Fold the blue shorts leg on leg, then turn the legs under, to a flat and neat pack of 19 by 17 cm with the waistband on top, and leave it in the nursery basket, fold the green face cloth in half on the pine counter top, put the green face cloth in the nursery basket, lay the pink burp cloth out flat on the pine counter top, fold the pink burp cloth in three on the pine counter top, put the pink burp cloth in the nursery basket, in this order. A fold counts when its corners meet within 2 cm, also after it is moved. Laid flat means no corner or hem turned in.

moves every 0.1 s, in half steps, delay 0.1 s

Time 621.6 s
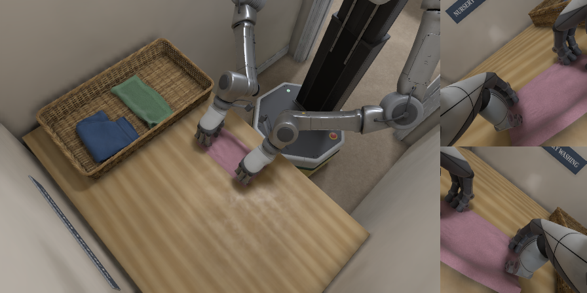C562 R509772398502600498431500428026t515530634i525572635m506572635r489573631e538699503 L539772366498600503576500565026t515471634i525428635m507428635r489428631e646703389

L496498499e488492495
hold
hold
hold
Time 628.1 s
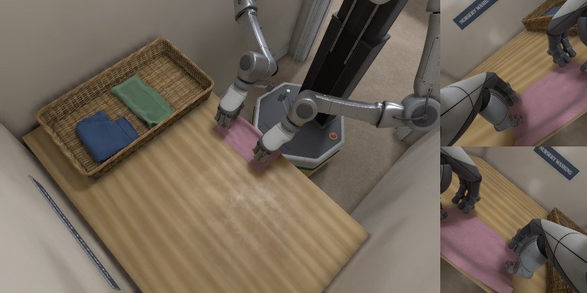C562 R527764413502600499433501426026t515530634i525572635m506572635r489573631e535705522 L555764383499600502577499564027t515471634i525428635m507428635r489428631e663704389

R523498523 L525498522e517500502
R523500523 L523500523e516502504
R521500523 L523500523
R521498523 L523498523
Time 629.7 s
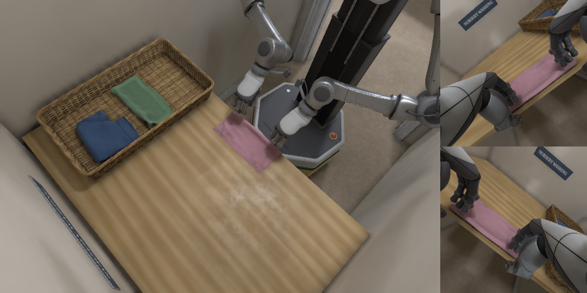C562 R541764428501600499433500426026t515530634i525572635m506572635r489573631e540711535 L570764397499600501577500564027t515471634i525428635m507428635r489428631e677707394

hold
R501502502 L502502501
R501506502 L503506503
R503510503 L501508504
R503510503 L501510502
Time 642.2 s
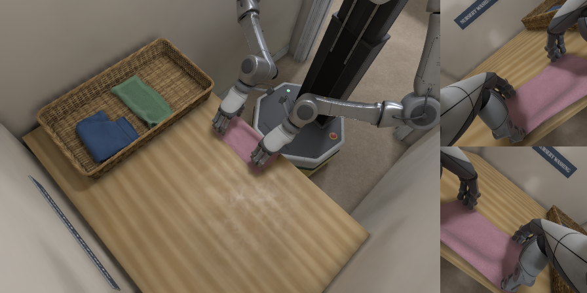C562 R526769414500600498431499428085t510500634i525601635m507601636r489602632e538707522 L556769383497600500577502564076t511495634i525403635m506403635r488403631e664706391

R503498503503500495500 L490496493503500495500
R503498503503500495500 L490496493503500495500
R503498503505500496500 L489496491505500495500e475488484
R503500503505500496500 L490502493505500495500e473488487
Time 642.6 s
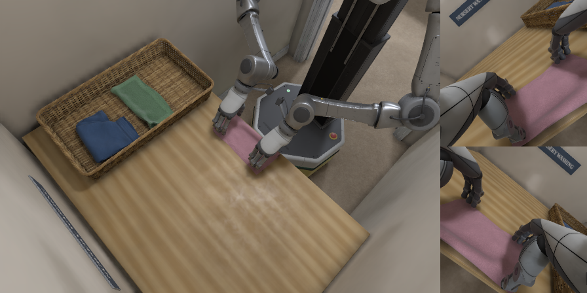C562 R527769414503600500431503428085t510500634i525601635m507601636r489602632e538707521 L553769381501600503577497564076t511495634i525403635m506403635r488403631e661705390

R501502504505500495500 L490508493503500495500
R501504504 L493512496503500497500
R501508504 L498510499
R504508507 L503506503
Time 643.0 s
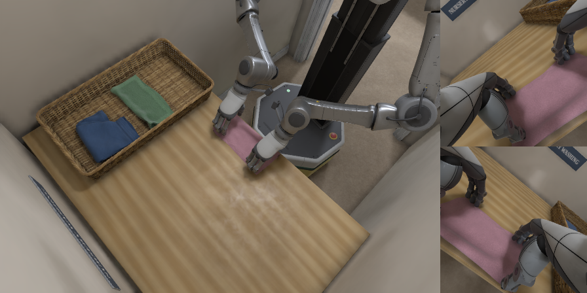C562 R527770414506600503431506428085t510500634i525601635m507601636r489602632e537706520 L552771380504600506577493563076t511495634i525403635m506403635r488403631e657703388

R510502512 L509502510
R513498515 L514500515m501501500
R513498517 L516500514
R513498517 L514500515
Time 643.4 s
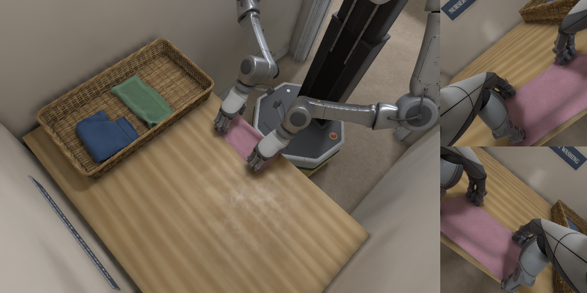C562 R529771417506600503431506428085t510500634i525601635m507601636r489602632e538707522 L554772381504600506577493564076t511495634i525403635m507403635r488403631e659704389

R511500516 L514500515m500501501
R510500512 L512500513
hold
R501498504
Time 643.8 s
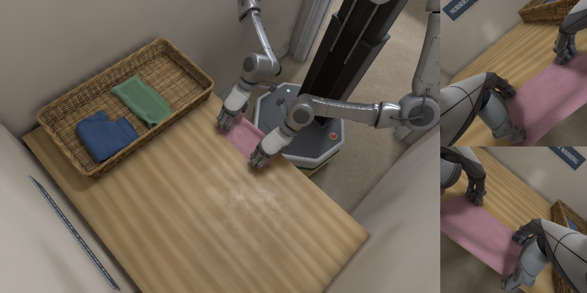C562 R531771419506600503431506428085t510500634i525601635m507601636r489602632e539708524 L556772384503600506577494564076t511495634i525403635m507403635r488403631e661705390

hold
Lm500502500
R499498504 L501500504
R500498508 L504500505
R499500511 L506500507m499501500
R499500513 L508500508
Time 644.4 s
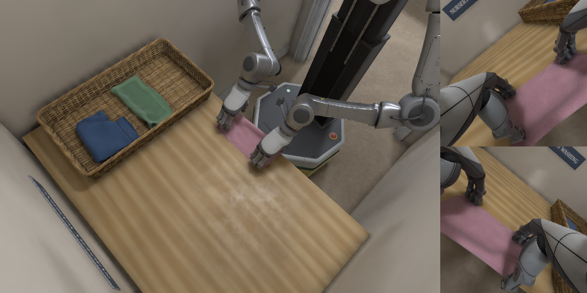C562 R531771420506600503431506428085t510500634i525601635m507601636r489602632e539708525 L556772384504600506577494564076t511495634i525403635m507404635r488403631e662705390

R501500512 L508500508
R505502509 L509500510
R507502510 L510500512
R512502513502500499500e497500505 L512500513
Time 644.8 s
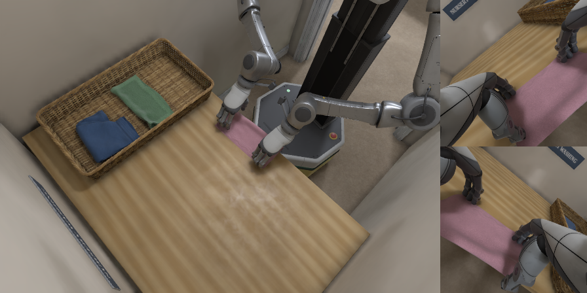C562 R531771421506600503431506428085t510500634i525601635m507602635r489602632e539709527 L558772385504600506577494564075t511495634i525403635m506404635r488403631e663705390

R514502515 L512500513
R514502515m500498500 L512500513m501500500
R512502513 L509500510
Rm500498500
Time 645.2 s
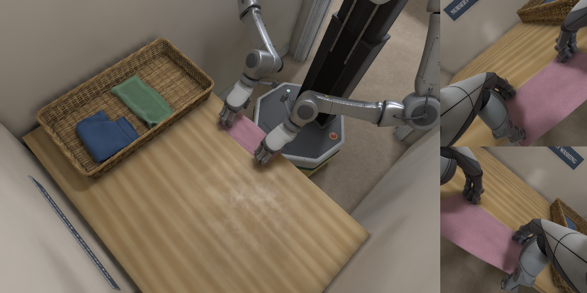C562 R533771424505600503431506428086t510500634i525601635m507603635r489602632e539709529 L560772388504600506577494564076t511495634i525403635m506404635r488403631e665706391

Rm500498500 Lm500500501
L501500502
hold
hold
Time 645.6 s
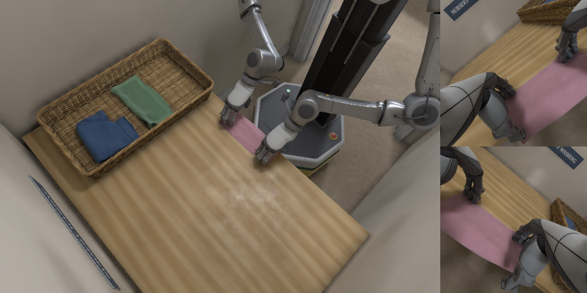C562 R534771424505600503431506428085t510500634i525601635m507602635r489602632e539710529 L560772388504600506577494564076t511495634i525403635m507403635r488403631e666706391

Rm499498501
R501498504t501503500i500497500m500496501r500499500
R503492503496500501500t501506500i500494500m500494500r500495500
R505484503491500505500t501506500i500494500m500495500r500492500
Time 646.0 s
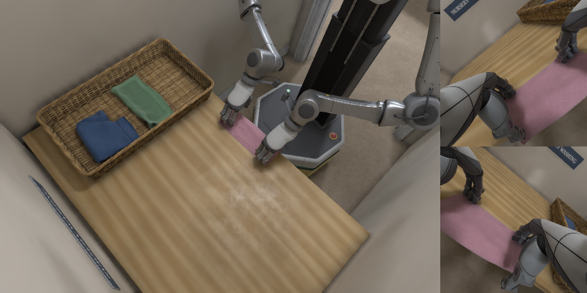C562 R534771425505600504431506428083t510501634i525601635m506600635r489602632e539710530 L560772388504600506577494564076t511495634i525403635m507403636r488403631e666706391

R505478503488500510500t501506500i500494500m500495500r500496500
R505478503486498510500t500502500i500499500m500499500r500496500
R507484502486498510500t500506500i500496500m500498500r500494500
R507488504484500511500t500502500i500497500m500498500r500499500
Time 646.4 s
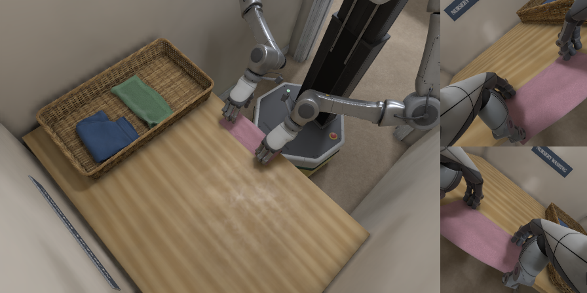C562 R535768425500600496431497427070t512508634i525594635m506594635r489595632e540711533 L560772388504600506577494564076t511495634i525403635m507403636r488403631e666706391

R508492506483500513500t500504500m500499500r500499500
R510496506483498515500t500500501m500498500e512510522
R510498506481500516500 Lm500499500
R510498506481500514500t500499500
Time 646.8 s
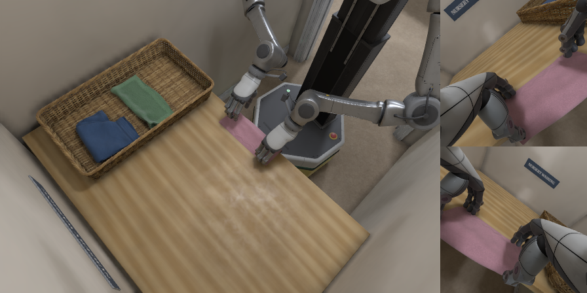C562 R536766425491598484433482428064t512511634i525591635m506593635r489592632e543714538 L560771388504600506577494564076t511495634i525403635m507403636r488403631e666706391

R510498506481500516500
R512498505480500516500
R512498507480498516500
R510500507480498516500
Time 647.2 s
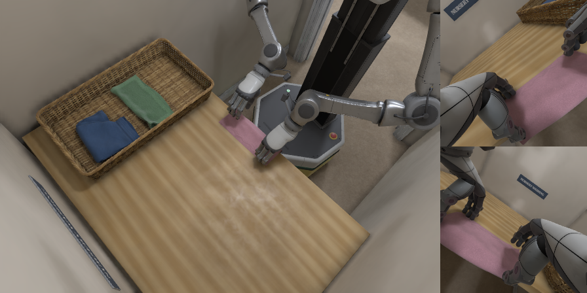C562 R537765425480593471436465432064t512510634i525591635m506591635r489592632e548717543 L561772388504600506577494564076t511495634i525403635m507403635r488403631e666706391

R510504507480500516500e515508517
R512506507479500514500 Lm499500500
R511510509481498514500
R511514509481498514500
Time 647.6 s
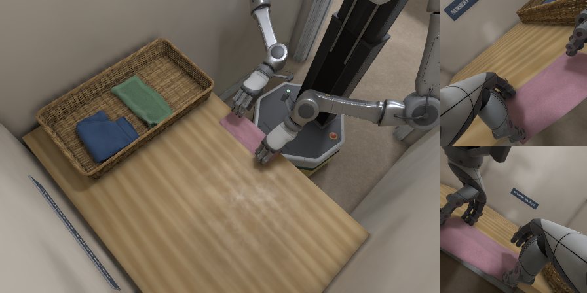C562 R539765426470585457441448438064t512510634i525591635m506591635r489592632e552719547 L560772388504600506577494564076t511495634i525403635m506403635r488403631e666706391

R510518507481498516500
R510522507481498516500
R508522506483498513500
R505522505485498513500 Lm501500500
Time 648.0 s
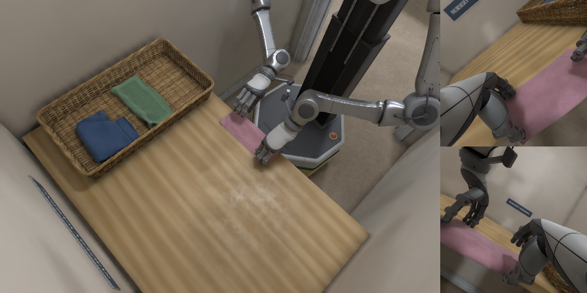C562 R541769427462575446448434445065t512510634i525591635m506591635r489592632e554720548 L560772388504600506577494563076t511495634i525403635m506403635r488403631e666706391

R503524503487498512500
R503526503488498510500
R503526503490500509500
R501524502492500508500 Lm500500501
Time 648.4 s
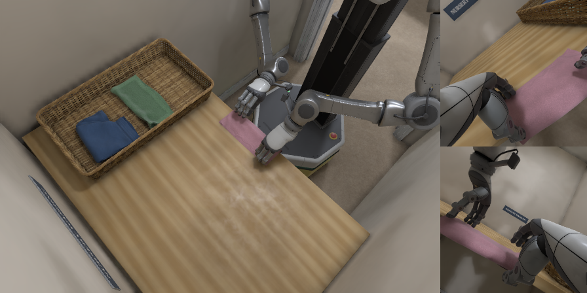C562 R542774427456565438455424452065t512510634i525591635m506591635r489592632e555720544 L560772388504600506577494564076t511495634i525403635m507403635r488403631e666706391

R501514502
R501504502
hold
Lm500500501
hold
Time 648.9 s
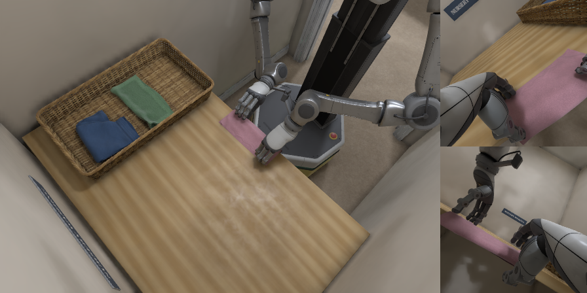C562 R542777427454561436458421455065t512510634i525591635m506591635r489592632e556720541 L560772388504600506577494564076t511495634i525403635m507403635r488403631e666706391

hold
R501500502
R500502500
R500500500
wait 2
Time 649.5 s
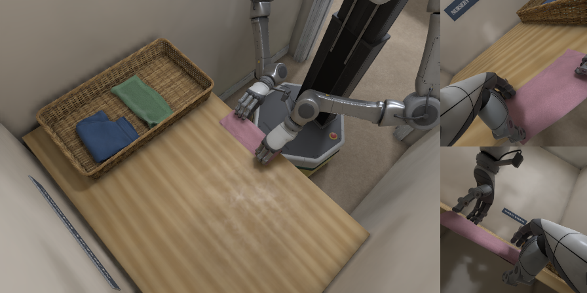C562 R542777427454561436458421455065t512510634i525591635m506591635r489592632e556720541 L560771388504600506577494564076t511495634i525403635m507403636r488403631e666706391

R499498502 Lm499500500
R493498496
R487498489
R483498484
R483496482
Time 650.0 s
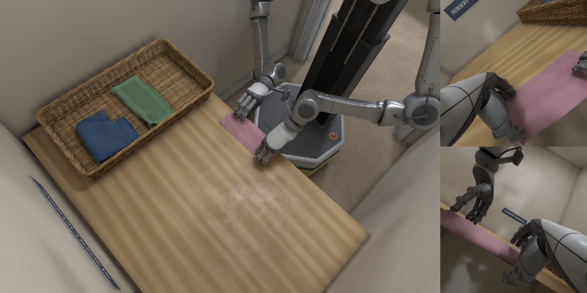C562 R540777426454561436458421455065t512510634i525591635m506591635r489592632e555720539 L560772388504600506577494564076t511495634i525403635m506403635r488403631e666706391

R483496484
R486496487
R489494491 Lm501500500
R493494496
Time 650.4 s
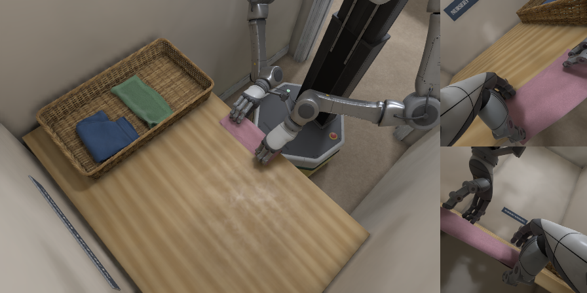C562 R536777422454561436458421455065t512510634i525591635m506591635r489592632e554719536 L560772388504600506577494563076t511495634i525403635m506403635r488403631e666706391

R498490501
R503486503
R505484505
R506484507
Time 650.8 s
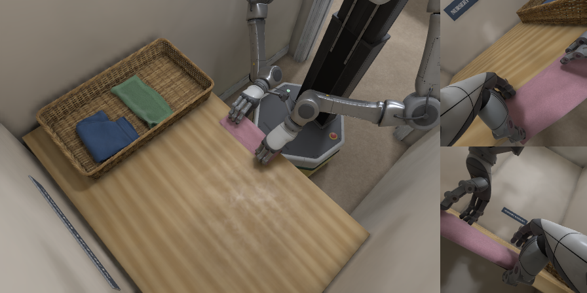C562 R536775421454561436458421455065t512510634i525591635m506591635r489592632e553719536 L560772388504600506577494564076t511495634i525403635m507403635r488403631e666706391

R504484507
R504484505
R503484503
R501486502 Lm499500500
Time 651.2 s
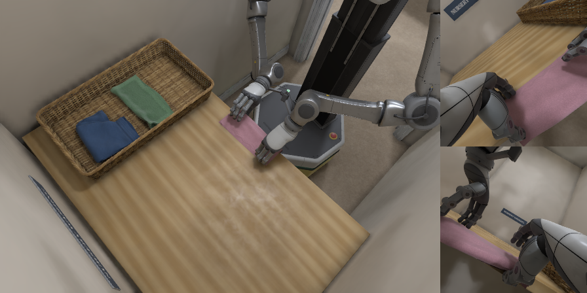C562 R537772422454561436458421455065t512510634i525591635m506591635r489592632e553719539 L561772388504600506577494564076t511495634i525403635m507403635r488403631e666706391

R498486501
R498486499
R498488499
R499488498 Lm500500501
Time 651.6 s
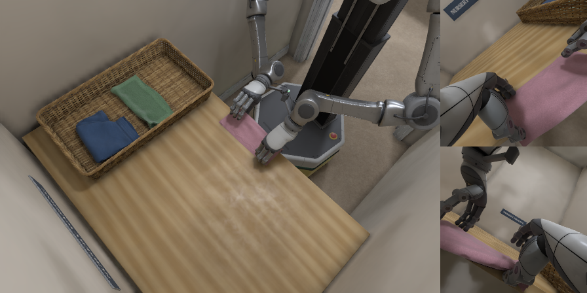C562 R536770422454561436458421455065t512510634i525591635m506591635r489592632e552719540 L560772388504600506577494564076t511495634i525403635m506403635r488403631e666706391

hold
hold
hold
R501500504t501504500i500496500m500497500r500497500
R503502503t501505500i500495500m500495500r500495500
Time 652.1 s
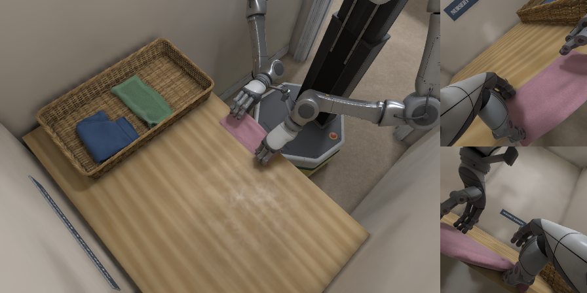C562 R536768421454561436458421455065t512510634i525591635m506591635r489592632e552718540 L560772388504600506577494564076t511495634i525403635m506403635r488403631e666706391

R504504505t501505500i500495500m500495500r500495500
Rt501504500i500495500m500495500r500495500
R504502505t501504500i500495500m500495500r500495500
R504502505t501504500i500495500m500495500r500495500
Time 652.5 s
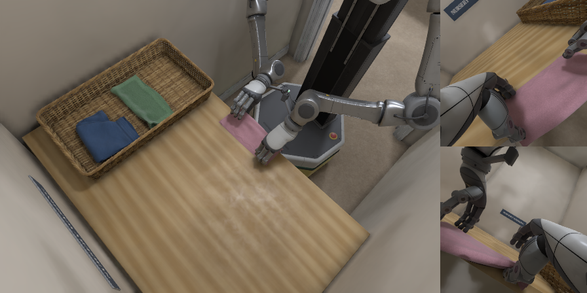C562 R536769422454561436458421455053t513516634i525585635m506586635r489586632e552719541 L560772388504600506577494564076t511495634i525403635m506403635r488403631e666706391

R504504505t501504500i500495500m500495500r500494500
R503502503t501504500i500496500m500495500r500494500 Lm501500500
R505502503t501504500i500496500m500495500r500494500
R505502503i500496500m500495500r500494500
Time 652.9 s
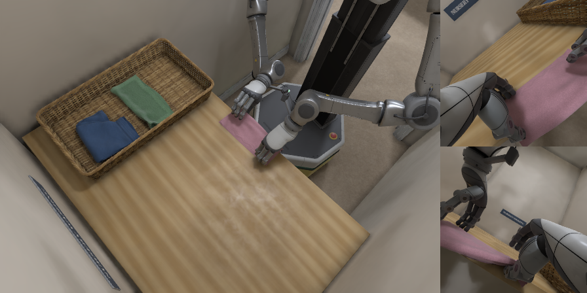C562 R537770423454561436458421455042t514521634i525578635m506579635r489579632e552719541 L560772388504600506577494564076t511495634i525403635m506403635r488403631e666706391

R504502505t501503500i500496500m500495500r500494500
R504502505t501503500i500496500m500495500r500494500
R504504505t501504500i500496500m500495500r500494500 Lm500500501
Ri500496500m500495500r500494500
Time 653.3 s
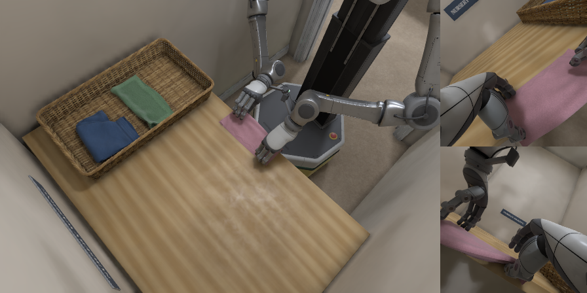C562 R538771423454561436458421455032t514524634i525573635m506573635r489571632e553719541 L561772388504600506577494564076t511495634i525403635m507403635r488403631e666706391

R503502503t501504500i500496500m500495500r500494500
R504502505t501504500i500496500m500495500r500494499 Lm499500500
R504504505t501504500i500496500m500495500r500494499
R503502503t501504500i500496500m500495500r500494500
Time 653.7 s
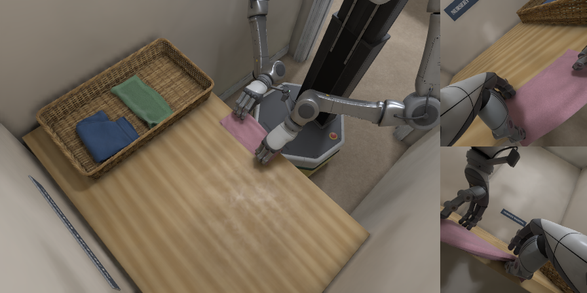C562 R538772424454561436458421455022t515529634i525568635m506566635r489563632e553719541 L560772388504600506577494564076t511495634i525403635m507403635r488403631e666706391

R503502503t501504500i500496500m500495500
R504502505t501504500i500495500m500495500r500495500
R504504505t501504500i500495500m500495500r500494500
R503502503t501504501i500495500m500495500
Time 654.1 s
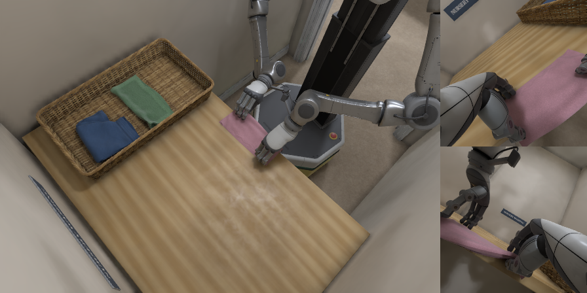C562 R539772424454561436458421455012t516534634i525563635m506560635r489557632e554719541 L560772388504600506577494564076t511495634i525403635m506403635r488403631e666706391

R502500501t501504501i500495500m500495500r500497500
Rt501505500i500495500m500495500 Lm500500501
Rt501507500i500495500m500496500
Rt501507500i500494499
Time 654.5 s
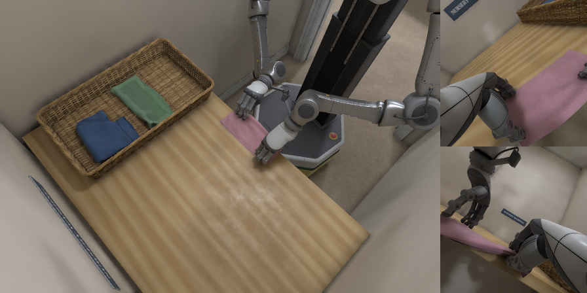C562 R539773424454561436458421455001t516538635i525557636m506554636r489552632e554719541 L560772388504600506577494563076t511495634i525403635m506403635r488403631e666706391

Rt501507500
Rt501507498m500496498 Lm501499500
Rt502515495i497492497m500494497
Rt502519493i497490496m500493496
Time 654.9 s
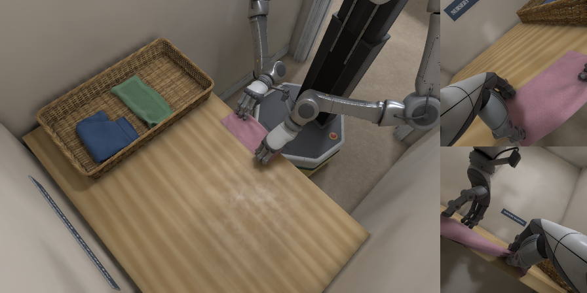C562 R539773424454561436458421455000t517539636i526555636m507554637r489552632e554719541 L560772388504600506577494564076t511495634i525403635m507403635r488403631e666706391

Rt502520493i497489495m499493496
Rt502521493m499492496
Rt502517495i497490497m499493497
Rt502512497i497493498m499494498
Rt501512497 Lm499500500
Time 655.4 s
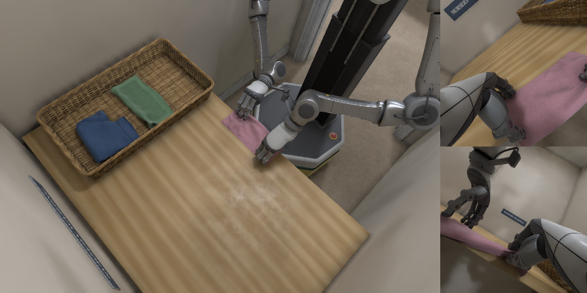C562 R539773424454561436458421455000t517541635i527554636m507554637r489552632e554719541 L561772388504600506577494564076t511495634i525403635m507403635r488403631e666706391

Rt502512496
Rt502514496m500494497
Ri498492497
Rt502516495i498491497 Li500501500
Rt502516495 L502494501498500501500t501496500i500504500m500504500r500504500
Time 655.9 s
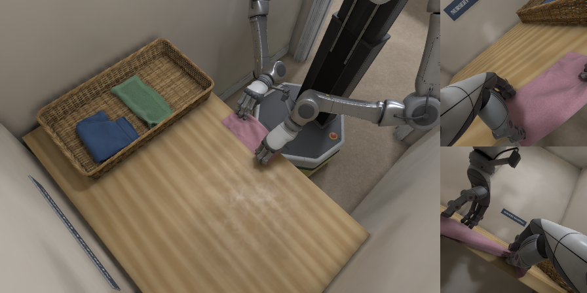C562 R539773424454561436458421455000t517540636i526554636m507554637r489552632e554719541 L560772388504600506577494564076t511495634i525403635m506403635r488403631e666706391

Rt502513496i498493497 L504484505495500505500t501495500i500505500m500505500r500505500
Rt502513496 L504476507493500510500t501495500i500504500m500505500r500505500e517498502
Rt502513496i498494498 L507474509491500513500t500497500i500503500m500501500r500505500
Rt502514496i498494498 L507478509492500515500t500491500i500506500m500502500r500506500
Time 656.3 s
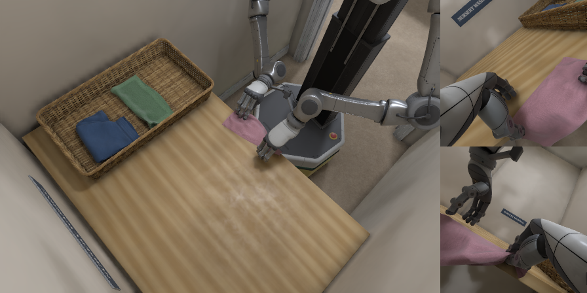C562 R539773424454561436458421455000t517539636i526553635m507554637r489552632e554719541 L561768389499600502577500564066t512490634i525408635m506408635r488408631e668706392

Rt502516496 L507484510490500517500t500498500i500502500m500501500r500499500
Rt502516495i498492497 L510492512490500517500t500501500i500498500r500498500
Rt502516495 L511494516488500518500i500497500r500497500
Rt502513496i498494498 L511496518487502520500
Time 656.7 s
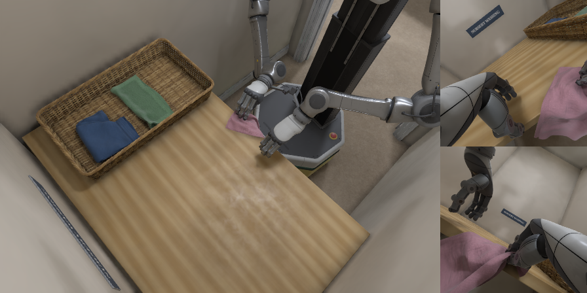C562 R539773425454561436458421455000t517540636i526553635m507554637r489552632e554719541 L562766390487599495576514563062t512488634i525410635m506409635r488409631e674708395

Rt502513496 L513498517487502520500t500501500
Rt502513496 L513498517487502520500e534514534
Rt502513496 L514498519487502522500e535514536
Rt502513496 L514500519487502522500e534516540
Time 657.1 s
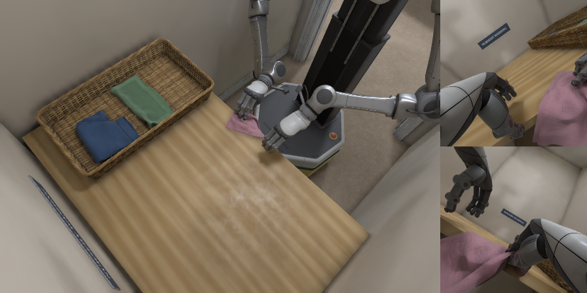C562 R539773424454561436458421455000t517540636i526553636m507554637r489552632e554719541 L564765393472595485574531560063t512489634i525409635m506409635r488408631e682712402

Rt502513496 L514500519487502522500e533516545
Rt502513496 L513502517487502522500e529514544
Rt502513496 L511504518486502523500e526512543
Rt502513496 L511508516486502523500
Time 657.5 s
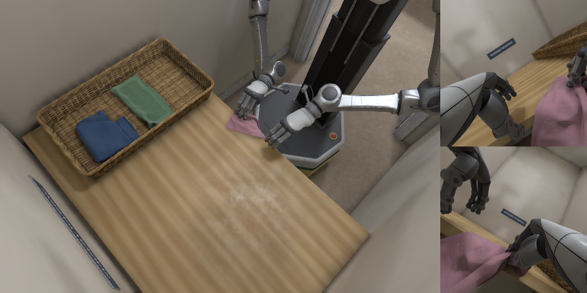C562 R539773425454561436458421455000t517540636i526553636m507554637r489552632e554719541 L566765397458588477569548555064t512489634i525409635m506409635r488408631e689715411

Rt502514496i498493498 L511514518487504522500
Rt502513496 L511520516489504522500
Rt502513496 L508522512491504519500
Rt502512496 L507522510491502519500
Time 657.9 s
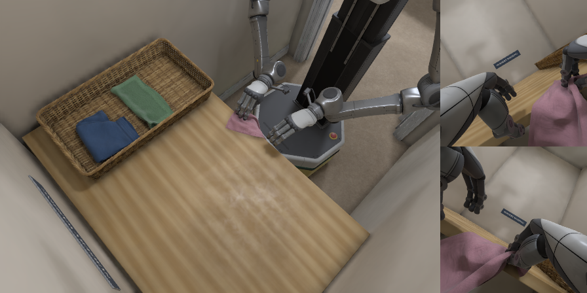C562 R539773425454561436458421455000t517541636i526554636m507554637r489552632e554719541 L567768400444577470561563549064t512489634i525409635m506409635r488408631e692716417

L507522509488502518500
L504524507490502515500
Rt502513497 L501526504491502513500
Rt502513497 L501528502491500513500
